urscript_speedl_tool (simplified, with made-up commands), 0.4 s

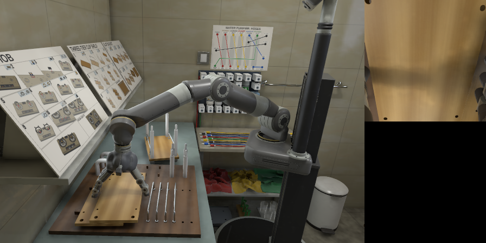R -219 580 814, -7 100 0, -100 -7 -4, 152, tips 0 -96 174, 30 94 176, 0 94 176, -30 94 176. Camera 647, 1 33 94, 100 -3 0

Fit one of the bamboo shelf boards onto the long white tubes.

speedl(in_tool([0.000, -0.002, 0.027, 0.00, 0.00, 0.00]), a=5)
rq_move(0)
set_thumb([0.000, 0.000, 0.000])
set_index([0.000, 0.000, 0.000])
set_middle([0.000, 0.000, 0.000])
set_ring([0.000, 0.000, 0.000])
